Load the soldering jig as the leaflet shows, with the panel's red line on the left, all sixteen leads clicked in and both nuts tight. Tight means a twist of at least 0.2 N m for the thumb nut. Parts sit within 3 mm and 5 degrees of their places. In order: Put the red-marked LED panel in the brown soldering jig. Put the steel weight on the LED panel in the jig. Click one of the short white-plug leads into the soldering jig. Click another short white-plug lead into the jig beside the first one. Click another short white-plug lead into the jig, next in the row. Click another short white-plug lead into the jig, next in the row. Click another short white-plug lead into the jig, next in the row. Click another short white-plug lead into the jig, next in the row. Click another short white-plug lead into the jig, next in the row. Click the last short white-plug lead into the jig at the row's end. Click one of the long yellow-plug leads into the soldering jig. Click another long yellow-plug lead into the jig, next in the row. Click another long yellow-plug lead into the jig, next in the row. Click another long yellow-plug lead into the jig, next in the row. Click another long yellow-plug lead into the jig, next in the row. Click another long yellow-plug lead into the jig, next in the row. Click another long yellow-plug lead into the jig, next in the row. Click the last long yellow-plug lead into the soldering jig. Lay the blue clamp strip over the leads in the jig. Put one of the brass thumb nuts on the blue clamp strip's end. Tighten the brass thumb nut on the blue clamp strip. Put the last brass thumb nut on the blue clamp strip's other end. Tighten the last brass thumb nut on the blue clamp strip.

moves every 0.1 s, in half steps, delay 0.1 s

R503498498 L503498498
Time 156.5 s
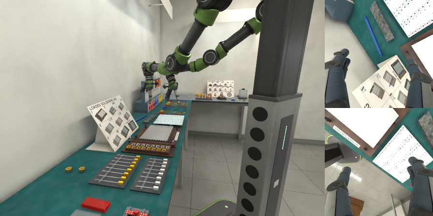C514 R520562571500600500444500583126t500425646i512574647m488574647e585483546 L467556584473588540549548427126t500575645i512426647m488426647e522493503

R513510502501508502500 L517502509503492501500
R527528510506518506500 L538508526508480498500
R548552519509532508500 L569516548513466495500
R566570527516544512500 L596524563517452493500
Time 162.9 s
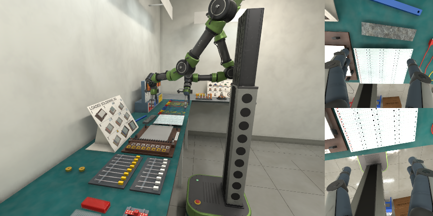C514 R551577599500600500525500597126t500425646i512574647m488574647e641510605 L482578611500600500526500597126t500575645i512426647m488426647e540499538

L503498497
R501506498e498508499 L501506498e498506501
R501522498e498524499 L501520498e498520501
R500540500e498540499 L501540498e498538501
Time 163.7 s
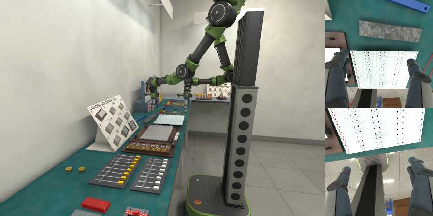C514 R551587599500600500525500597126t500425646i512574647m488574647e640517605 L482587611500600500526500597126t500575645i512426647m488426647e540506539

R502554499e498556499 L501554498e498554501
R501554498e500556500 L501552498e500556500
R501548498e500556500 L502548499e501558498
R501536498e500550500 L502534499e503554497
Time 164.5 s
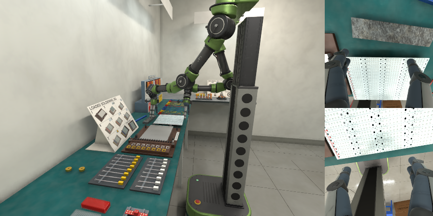C514 R551599599500600500525500597126t500425646i512574647m488574647e641532605 L482600611500600500526500597126t500575645i512426647m488426647e541522538

R500518508t500505500i500495500m500495500 L503518511t500495500i500505500m500505500
R499538518500502500500 L502536523
R497550524t500505500i500496500m500496500 L504548530500502500500t500495500i500505500m500505500
R498550522t500503501i500498501m500498501 L503548528t500496501i500503501m500502501
R500544515t500514503i500489502m500489502 L503542518t500485504i500511503m500511503
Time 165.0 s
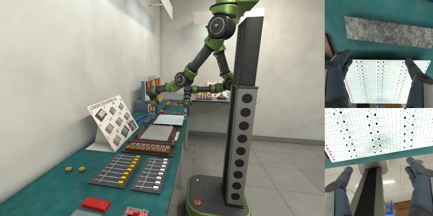C514 R551604601500600500526500597121t500430646i512569647m488569647e639533603 L482604613500600500526500597122t500570646i512431647m488431647e537518542

R500536506t500504501i500497501m500497501 L504536507t500495501i500504501m500504501
R502524501t500512502i500491502m500491502 Lt500488502i500509502m500510502
Rt500493497i500505498m500505498 L503510497t500507497i500495498m500495498
R502504499t500493498 Lt500508498
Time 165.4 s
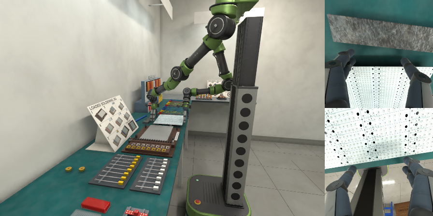C514 R551611604500600500526500597107t500439648i512563649m488563649e637534602 L483611616500600500526500596105t500560648i512438649m488438649e531509549

hold
Lt500504499
hold
R501498498
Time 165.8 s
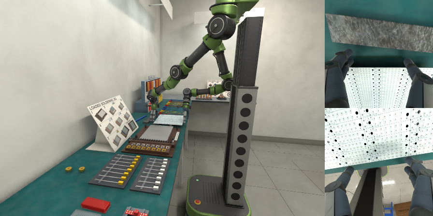C514 R551611604500600500526500597118t500432646i512567647m488567647e637534602 L483611616500600500526500596118t500568646i512433647m488433647e530507550

R498498499 L505498497
R496498499 L507498498
R496500499 L509498496
hold
R498500499
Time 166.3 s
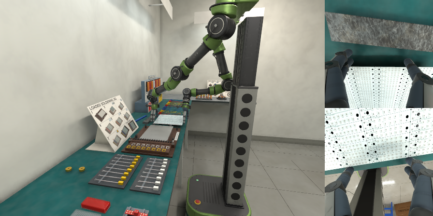C514 R550611604500600500526500597118t500432646i512567647m488567647e636534602 L483611616500600500526500596118t500568646i512433647m488433647e532509549

L505498497
R498498499 L507498498
R497488497 L505488495
R497472495 L504470495
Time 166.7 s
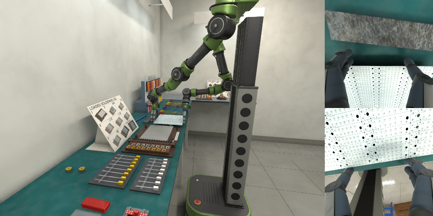C514 R550611604500600500526500597118t500432646i512567647m488567647e636534602 L484611616500600500526500596118t500568646i512433647m488433647e533511548

R494458486t500499499 L500458484
R490454468 L496454468
R482462443 L489462443
R474476420 L481476420
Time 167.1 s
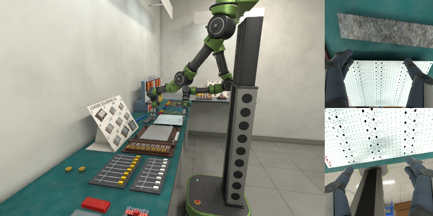C514 R548605601500600500526500597119t500431645i512567647m488567647e637534603 L483605613500600500526500596118t500568646i512433647m488433647e538518543

R467488402500502500500 L473488401
R464496390 L470496390
R464498384 L467498387
R464500382 L467498385500502500500
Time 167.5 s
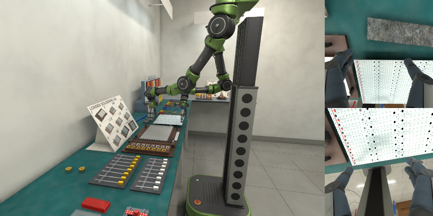C514 R543603586501600501527499596119t500431645i512567647m488567647e633535612 L479603598500600500526500596118t500568646i512433647m488433647e542525532

R464500384 L469498386
R464500384 L470500384
R464498384 L469500386
R464498384498502501500 L469500386
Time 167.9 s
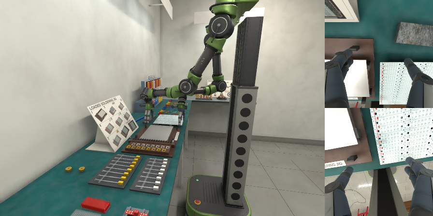C514 R537603567501600501527499596119t500431645i512567647m488567647e622538617 L474603579500600501527499596118t500568646i512433647m488433647e543529523

R464498384 L469498386
R464498384 L469500386
R465498387 L469498386
R464498389 L470498390
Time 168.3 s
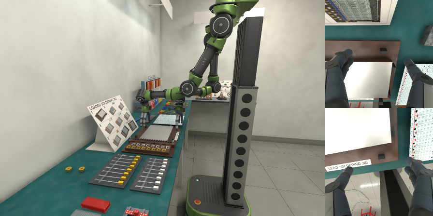C514 R530603548500600501528499596119t500431645i512567647m488567647e609540613 L468603560500600501527499596118t500568646i512433647m488433647e544531516

R467500395 L472500397
R472504407 L476504408498502499500
R478512428 L482512429
R484522452 L490522452
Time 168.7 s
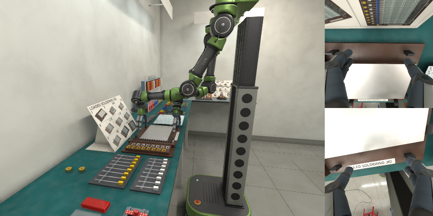C514 R525604532500600501528499596119t500431645i512567647m488567647e597540604 L463604544500600500528499596118t500568646i512433647m488433647e542531510

R490522475 L497522474
R496516491 L501516490
L502506499499500502500
hold
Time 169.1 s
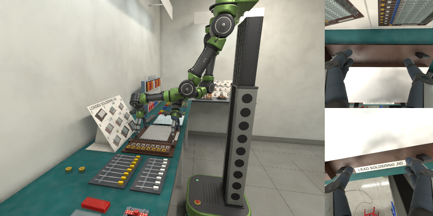C514 R523607527500600500528500596119t500431645i512567647m488567647e592539600 L462607539501600500528500596118t500568646i512433647m488433647e540530508

hold
L502498501
R502494501 L500494500
R508476502 L495478503
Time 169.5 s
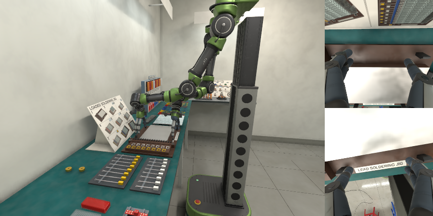C514 R523607527500600500528500596119t500431645i512567647m488567647e592539600 L462607539500600500528500596118t500568646i512433647m488433647e540530508

R515458506 L492458508
R523452523 L494452528
R530458548 L506458554
R537476583 L520474586
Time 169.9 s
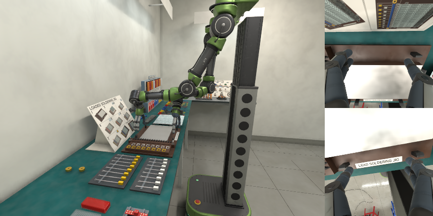C514 R525602528500600500528500596119t500431645i512567647m488567647e594540602 L461602541500600500528500596118t500568646i512433647m488433647e540530509

R542488609 L532486610
R547496629 L537494629
R550500636 L541498636500498500500
R549500638 L541498636
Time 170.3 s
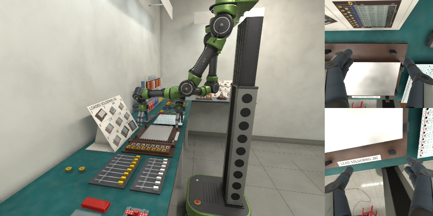C514 R532599546500600500528500596119t500431645i512567647m488567647e605540611 L465599558500600500528500596118t500568646i512433647m488433647e542530514

R550502636 L541500636
R550500636 L541498636
R550500636 L541500636
R548500636 L541498636
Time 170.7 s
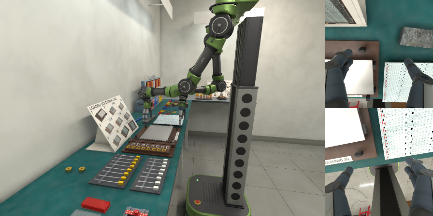C514 R539599568500600499528501596119t500431645i512567647m488567647e622538618 L472600581500600499527501596118t500568646i512433647m488433647e542528522

R548502636502498501500 L542500634
R547502629 L539498629
R544502620 L537498620502498501500
R538500602 L530498602
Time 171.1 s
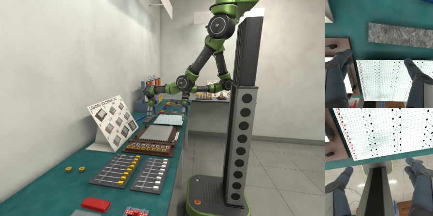C514 R547600590500600499527501596119t500431645i512567647m488567647e637534612 L478600603500600499527501596118t500568646i512433647m488433647e540524533

R530500579 L526498580
R520500549 L516498548
R510500525
hold
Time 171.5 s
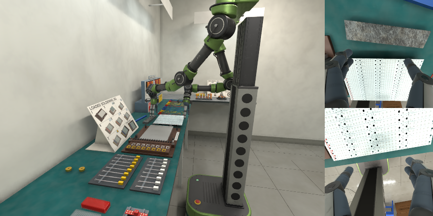C514 R552600603499600499527501596119t500431645i512567647m488567647e640532602 L482600616500600499526501596118t500568646i512433647m488433647e538518543

hold
hold
L502498499
hold
hold
R501500498
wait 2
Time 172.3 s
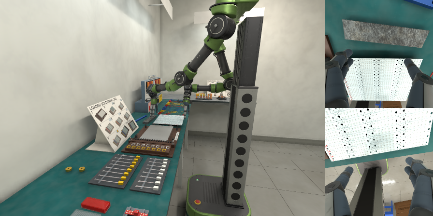C514 R551600604500600500527500596119t500431645i512567647m488567647e640533601 L482600616500600500526500596118t500568646i512433647m488433647e538518543

R498518499 L501518498
R494538498 L502538499
R494548498 L502548499500502500500
R495546496500502500500 L502548499
R497540497 L502540499
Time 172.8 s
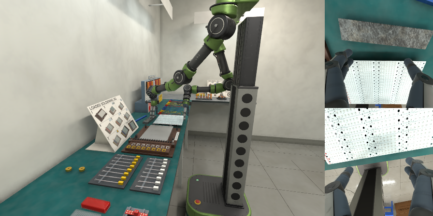C514 R551604604500600500527500596119t500431645i512567647m488567647e638533601 L482605616500600500527500596118t500568646i512433647m488433647e536515545

R499532498 L503532497
R496522499 L507520496
R496512499 L510510494
R496504499
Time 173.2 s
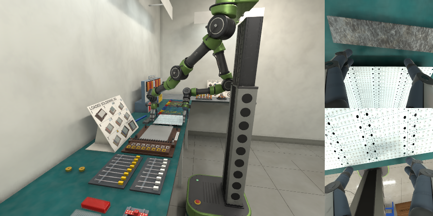C514 R550610604500600500528500596119t500431645i512567647m488567647e637534602 L482611616500600500527500596118t500568646i512433647m488433647e531508550

Rt500500501
hold
Rt500501501
Rt500501500
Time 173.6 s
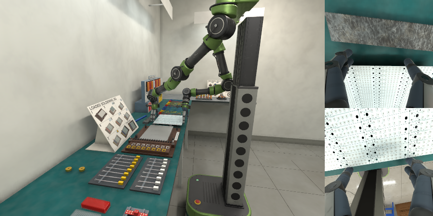C514 R549611604500600500528500596119t500431646i512567647m488567647e636534602 L483611616500600500527500596118t500568646i512433647m488433647e532509549

hold
R498498499 L505496497
R496498499
L507498496
R496500499 L509498496
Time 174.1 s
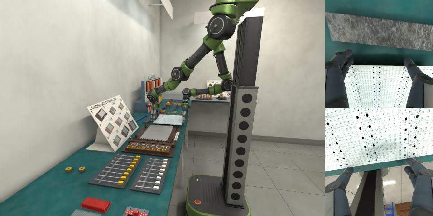C514 R549611604500600500528500596119t500432646i512567647m488567647e636534602 L483611616500600500527500596118t500568646i512433647m488433647e533510548

R496500501
R494498500
L507500496
hold
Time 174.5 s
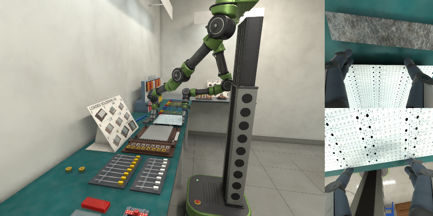C514 R549611604500600500527500596119t500432646i512568646m488567647e635534602 L484611616500600500527500596118t500568646i512433647m488433647e534512547

L509502496
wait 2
R494496500 L507498496
R494480498 L508484494
R493462494 L507466489t500501500
R487452478t500499500 L503456474t500501499
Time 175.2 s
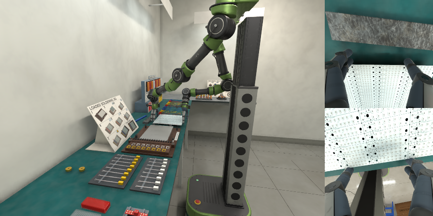C514 R549611604501600500527500596119t500432646i512568646m488567647e635534602 L484610616499600500527500596118t500568646i512433647m488433647e535513547

R483454458i500499501 L496456453
R473466432 L489470428m500500499
R467480410 L482484408
R460490396 L476496392
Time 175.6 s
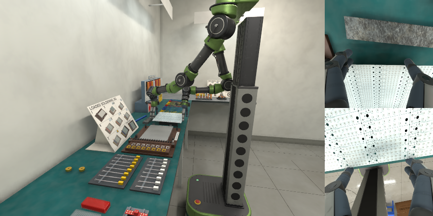C514 R547604599501600500527500596119t500431646i512567647m488567647e636534606 L482603611499600500527500596118t500568645i512433647m488433647e540521539

R459494387 L474500385m500499500
R457494384 L472502382t500501500
R458494381i500500499 L472502382
R458494381t500500499 L473502380
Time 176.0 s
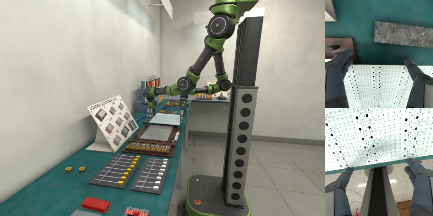C514 R542604582501600501527499596119t500431646i512567647m488567647e630536615 L477603594499600500527500596119t500569645i512433647m488432646e542526529

R460496381 L475502381
R460496381 L473502380
R460496381 L472502382
R460494383 L472500382
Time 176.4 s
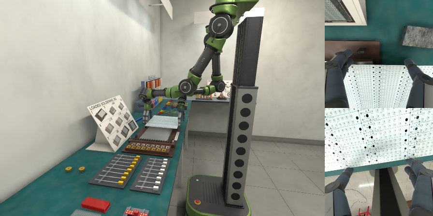C514 R536604563501600501527499596119t500432645i512567646m488567647e618539617 L471603575499600501527500596119t500569645i512433647m488433646e543529521

R460494383 L474500383499502498500
R459496385 L474500385
R461496387 L475502387m500500501
R464500399t500500501 L478506399t500501501
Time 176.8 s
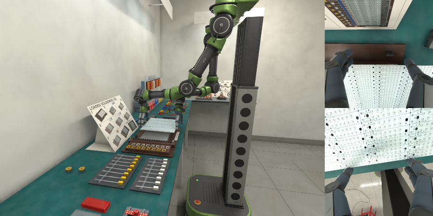C514 R530604544501600501527499596119t500432645i512567646m488567647e605540611 L465603556500600501528499596119t500569645i512433647m488432646e542530514

R470504413499502504500 L483510412
R478514438i500500501 L490520437
R484520460 L499526460i500501500
R488516482t500499500 L503522480t500493501i500506501m500505501
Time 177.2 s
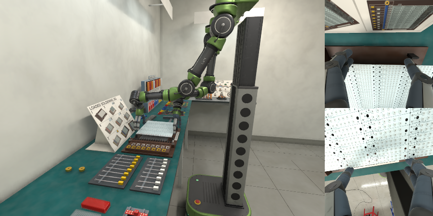C514 R526605529500600501528499596119t500432646i512567646m488567647e595540603 L461604542500600501528499596119t500569646i512433647m488433647e539529509

R493508494 Lt500484503i500512503m500511503
Lt500478503i500516503m500516503
Lt500486502i500509502m500513502
Lt500498500i500501500m500505500
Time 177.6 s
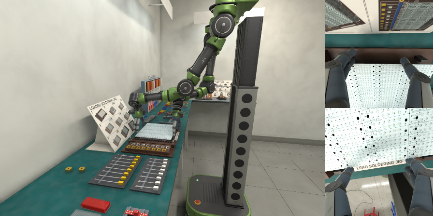C514 R525607527500600500528500596119t500432646i512568647m488567647e593539601 L460607539500600500528500596098t500556649i512443649m488438649e538529509

Rm500499501 Lt500507499i500494499m500499499
R494498500t500505501i500496501m500495501 L508504500t500511498i500491498m500496499
R495504503500500500500t500510502i500492502m500491502 L508508500t500510498i500491498m500496499
R495506503t500513502i500489502m500489502 L509512498t500509498m500495499
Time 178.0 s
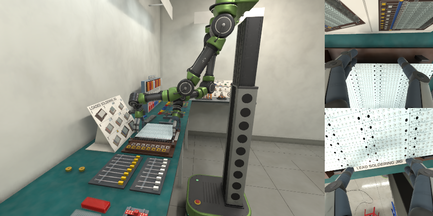C514 R525608527500600500528500596117t500433646i512568647m488566647e594539601 L460607539500600500529500596097t500555649i512442649m488440649e538528509

R495508503t500509501i500491501m500494501 L509512498t500507498i500495499
R496508501499500502500t500502500i500496500m500501500 L509512498500498500500t500506499m500495499
R496508501t500496499i500499500m500505499 L508512500t500505499
R496506501t500494499i500501500m500506499 L508510500t500505499
